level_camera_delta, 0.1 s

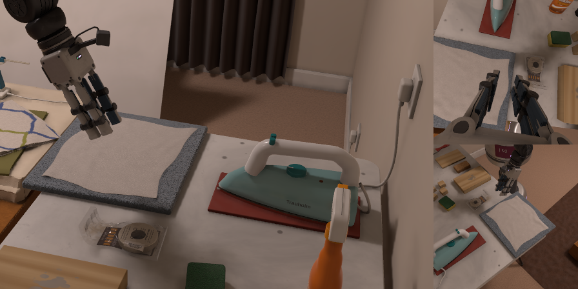R -174 600 1069, 49 87 -12, -24 0 -97, 34. Camera 764, 4 51 86, 100 -8 0

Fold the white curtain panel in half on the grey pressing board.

R500523500500500500500
